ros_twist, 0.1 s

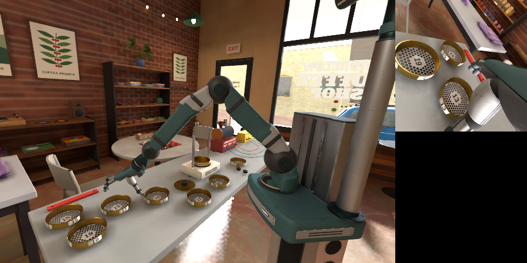R 663 -128 105, 2 0 -100, 97 -24 2, 96, tips 15 -36 106, 21 130 107, 4 130 108. Base. Camera 451 576 550, -13 -97 -22, -99 12 4

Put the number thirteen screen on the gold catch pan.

twist: {linear: {x: 0.143, y: -0.144, z: -0.040}, angular: {x: -0.01, y: -0.02, z: -0.20}}
gripper: {position: 0.096}
thumb: {thumb_x: 0.000, thumb_y: 0.000, thumb_z: 0.000}
index: {index_x: 0.000, index_y: 0.000, index_z: 0.000}
middle: {middle_x: 0.000, middle_y: 0.000, middle_z: 0.000}
cmd_vel: {linear: {x: 0.000, y: 0.000}, angular: {z: 0.00}}
